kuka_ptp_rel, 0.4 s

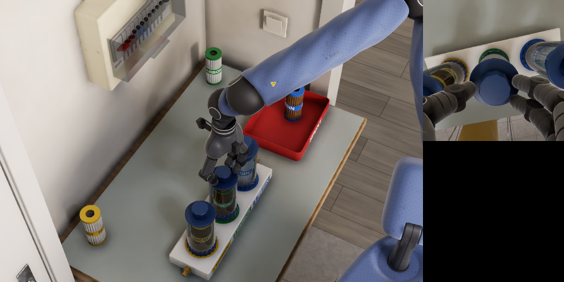R joints 148 10 -122 118 -46 40 -84, 569 75 1090, 1 0 -100, 21 -98 0, 47, tips 0 -35 177, 15 35 178, -15 34 178. Torso joints 561. Camera -287 648 2472, 54 -34 -77, -55 -84 -1

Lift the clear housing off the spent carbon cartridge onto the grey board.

PTP_REL {A1 -3.24, A2 1.39, A3 3.89, A4 -0.58, A5 -5.63, A6 -0.96, A7 39.99}
